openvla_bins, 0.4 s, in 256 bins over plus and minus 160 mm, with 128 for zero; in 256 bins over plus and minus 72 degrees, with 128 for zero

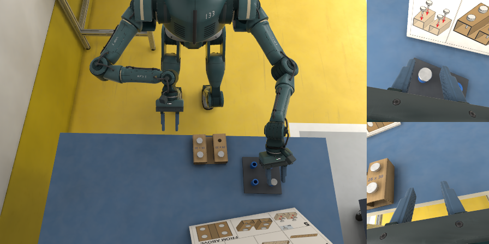R -55 25 1175, 0 97 23, -100 -1 3, 45. L 353 222 1072, 14 92 37, -99 17 -4, 44. Base. Camera 1162, -2 -37 -93

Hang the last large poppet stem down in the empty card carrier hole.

128 128 128 128 128 128 104 128 133 140 128 128 128 103 128 128 128
